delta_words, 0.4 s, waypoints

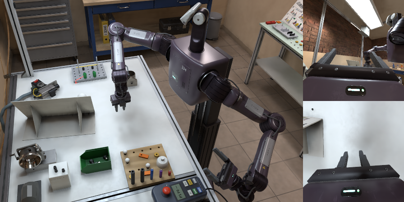R -153 1164 1273, -8 98 17, 93 1 37, 35. L 285 963 744, -73 -57 39, 47 0 88, 110. Base. Camera 1282, 2 65 76, 100 -3 0

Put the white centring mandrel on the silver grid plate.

R right 93 down 4 near 136 tipnear 5 cw 5 tipright 2 L down 1 near 1 B500500500
